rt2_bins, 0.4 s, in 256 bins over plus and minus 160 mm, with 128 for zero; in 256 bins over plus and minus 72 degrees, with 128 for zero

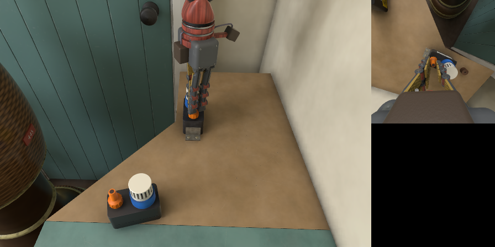R 648 -8 100, -1 0 -100, -36 93 0, 17. Camera 592 -479 498, 5 71 -71, 100 -7 0

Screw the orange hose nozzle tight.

0 128 127 128 129 128 206 222
